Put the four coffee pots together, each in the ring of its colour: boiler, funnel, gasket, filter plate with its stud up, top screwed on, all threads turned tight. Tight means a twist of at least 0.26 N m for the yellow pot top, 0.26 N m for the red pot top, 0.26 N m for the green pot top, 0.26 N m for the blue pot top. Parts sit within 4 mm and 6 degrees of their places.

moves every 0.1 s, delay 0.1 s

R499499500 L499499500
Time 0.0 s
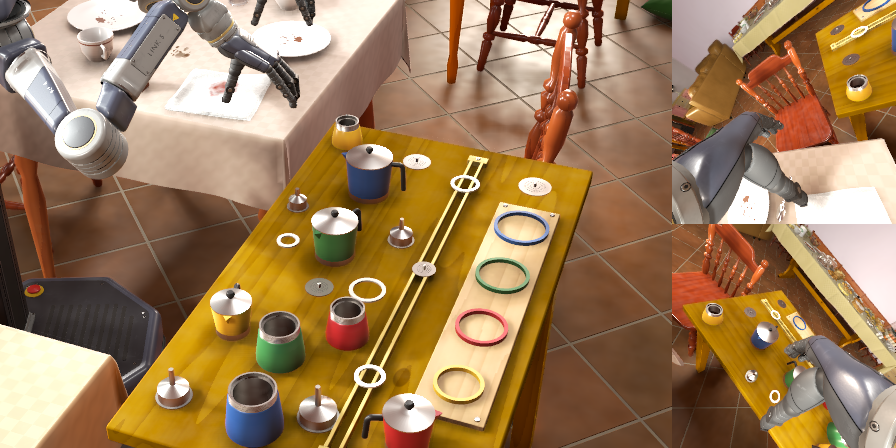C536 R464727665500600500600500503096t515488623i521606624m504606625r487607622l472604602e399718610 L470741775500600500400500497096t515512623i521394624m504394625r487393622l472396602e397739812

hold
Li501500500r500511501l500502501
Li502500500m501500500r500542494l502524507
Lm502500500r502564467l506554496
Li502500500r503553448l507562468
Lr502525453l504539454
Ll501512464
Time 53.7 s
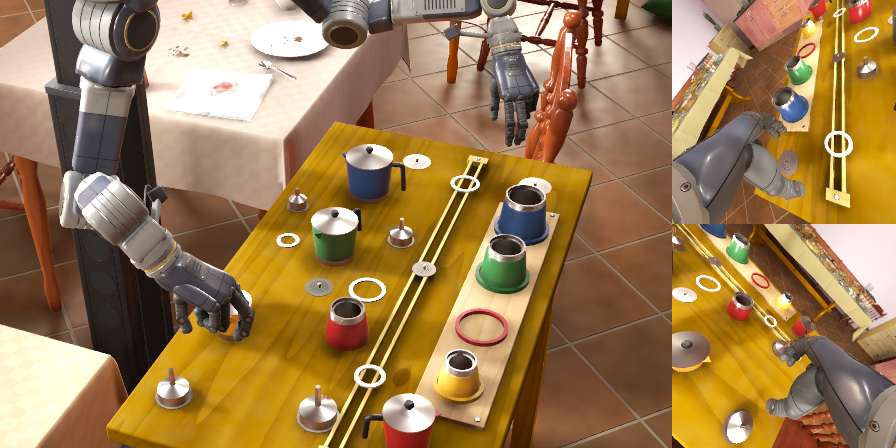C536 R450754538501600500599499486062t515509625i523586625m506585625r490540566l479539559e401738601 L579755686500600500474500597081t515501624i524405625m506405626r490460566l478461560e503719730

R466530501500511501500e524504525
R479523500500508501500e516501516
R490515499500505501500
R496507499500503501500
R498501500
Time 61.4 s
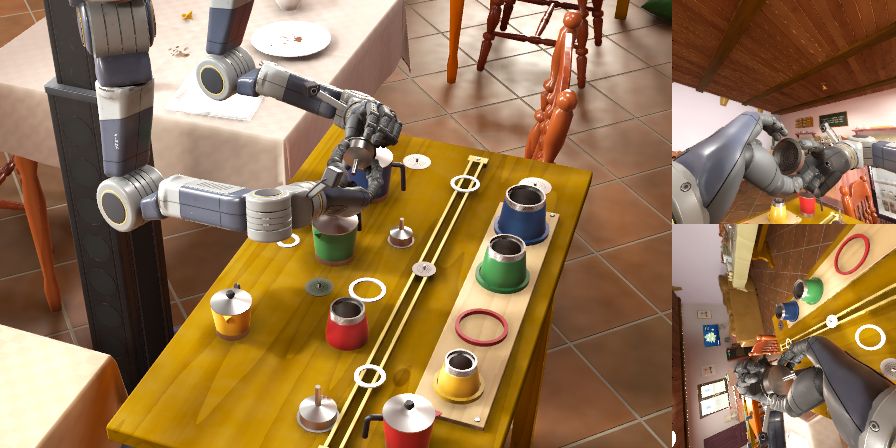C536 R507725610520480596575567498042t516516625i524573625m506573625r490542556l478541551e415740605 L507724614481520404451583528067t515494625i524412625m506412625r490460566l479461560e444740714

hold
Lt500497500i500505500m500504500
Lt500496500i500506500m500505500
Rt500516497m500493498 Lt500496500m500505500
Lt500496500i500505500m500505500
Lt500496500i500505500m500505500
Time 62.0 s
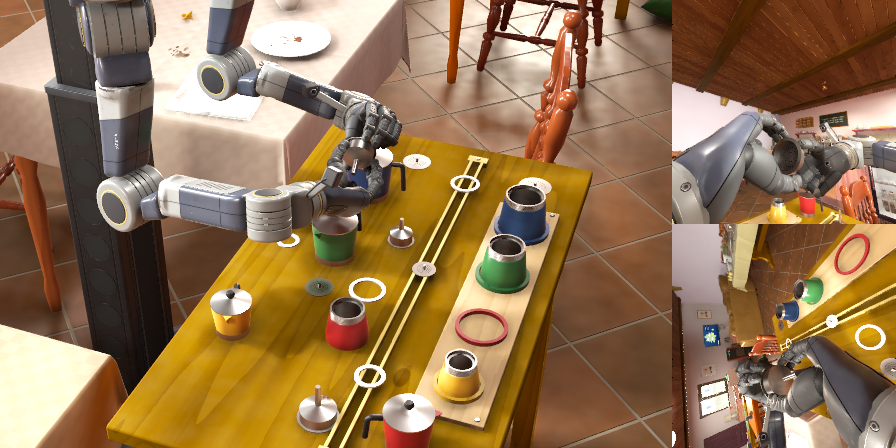C536 R507725610520480596575567498042t516516625i524573625m506574625r490542556l478541551e415741605 L507724614481520404451583527059t515491625i524418625m506416625r490460566l479461560e444740714

Lt500496500i500505500m500505500
Lt500496500i500505500m500505500
Lt500496500i500505500m500505500
Lt500501500i500505500m500505500
Li500499500m500505500
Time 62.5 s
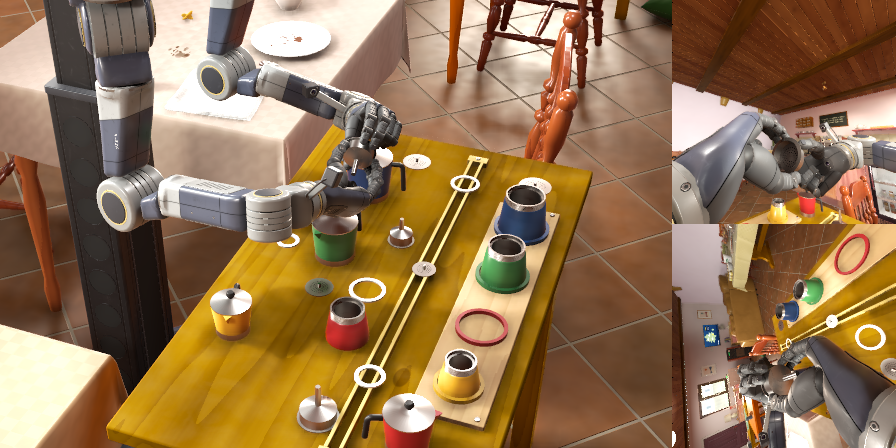C536 R507725610520480596575567498042t515517624i524573625m506574625r490542556l478541551e415740605 L507724614481520404451583527048t515487625i524424625m506424625r490460566l479461560e444740714

Lt500499500i499500500m501500500
Lt500493500i500502500m500501500r500500499l500500499
Lt500488499i500505500m500503499r500500497l500500497
Lt500486498i500507499m499505498l501500497
Lm500506498r500500497
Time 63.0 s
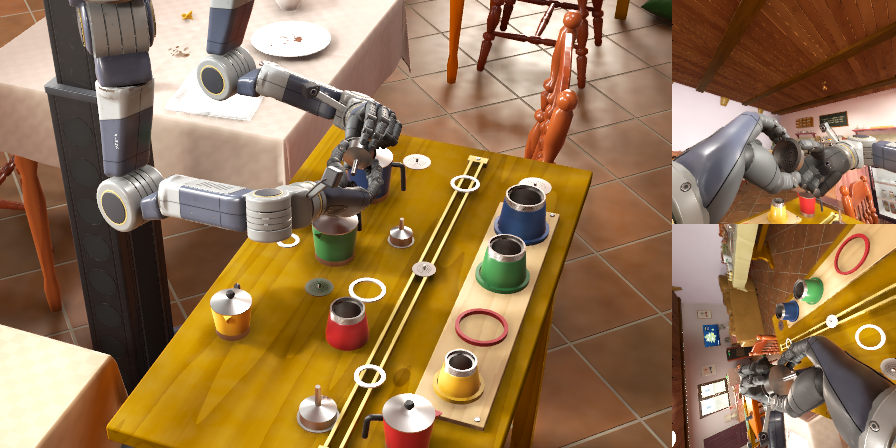C536 R507725610520480596575567498042t515517624i524573625m506574625r490542556l478541551e415741605 L507724614481520404451583527046t515486625i524425626m506425625r490460565l479461559e444740714

Lt500487498i499509498m500508498r500500497l501499497
Li499508499r500500497
Lr500500497
Rt502515498m500492498 Lr500500497l500500498
Rt502512499i499494499m500494499
Rt501504500i500498500m500498500 Lr500499497l500500498
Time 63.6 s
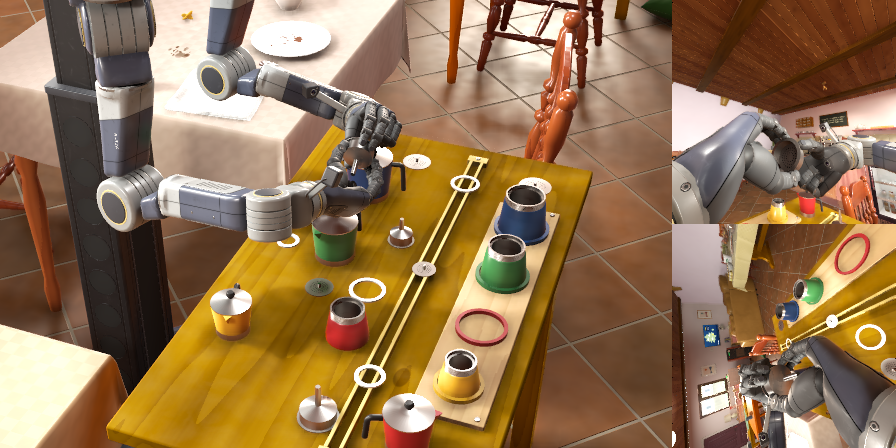C536 R507725610520480596575567498042t515517624i524573625m506574625r490542556l478541551e414741605 L507724614481520404451583527044t516485624i524426626m506426625r490460560l479460554e444740714

Rt500499500i500501500m500501500
Rt500498500i500502500m500502500
Rt500497500i500503500m500503500 Lt501487499r499499499l500499499
Rt500496500i500504500m500504500
Ri500506500m500506500r500500503l500499501
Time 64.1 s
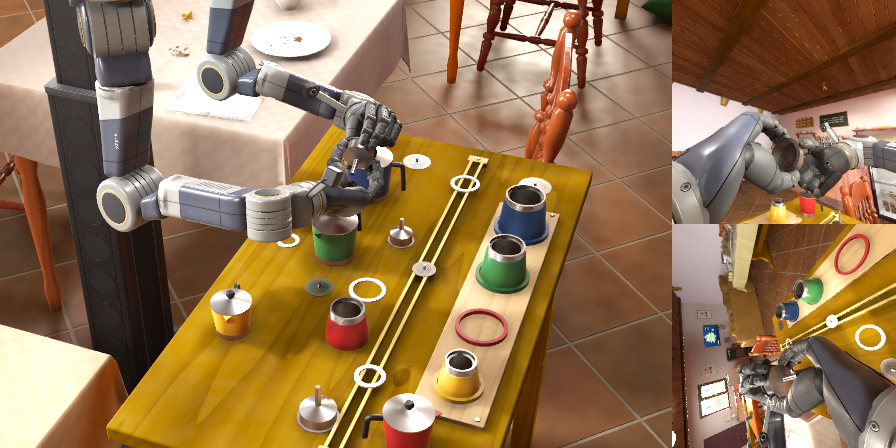C536 R507725610520480596575567498048t515514625i524576626m507577626r490542556l478541551e415741605 L507724614481520404451583527044t515485624i524427626m507427625r490459557l479459552e444740714

Rr500499504l500498505 Lr500499499l500499499
Rr500498507l500499504
Rt500500499r500500504l500499503
Rt500501500r500500504l501500502
Rr500500502
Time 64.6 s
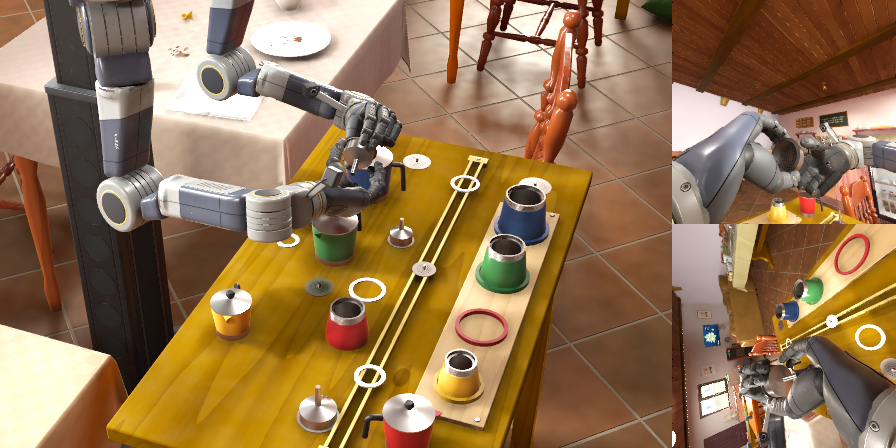C536 R507725610520480596575567498056t515511624i524582626m507582626r490541562l478540555e415740605 L507724614481520404451583527044t515485624i524427626m507427625r490458556l478458551e444740714

Rm500500499r500500502l501500502
Rr500500502l500500502
hold
Rr500499501l500500502
R499500498r500499501 L500498506
R498501494 L502497512
R497502490 L506497517
